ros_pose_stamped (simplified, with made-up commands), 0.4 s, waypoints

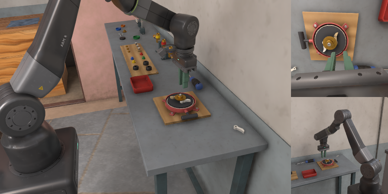R 604 167 93, 0 0 -100, -11 99 0, 20. Base. Camera 309 -584 542, 15 83 -53, 97 -22 -6
pose: {position: {x: 0.6040, y: 0.1673, z: 0.0930}, orientation: {x: -0.057, y: 0.998, z: 0.001, w: 0.000}}
gripper: {position: 0.0198}
base: {forward: 0.0000, left: 0.0000, turn_left: 0.000}

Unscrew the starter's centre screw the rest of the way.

pose: {position: {x: 0.5805, y: 0.1379, z: 0.0909}, orientation: {x: 0.155, y: 0.988, z: 0.002, w: 0.001}}
base: {forward: -0.0001, left: -0.0001, turn_left: 0.000}
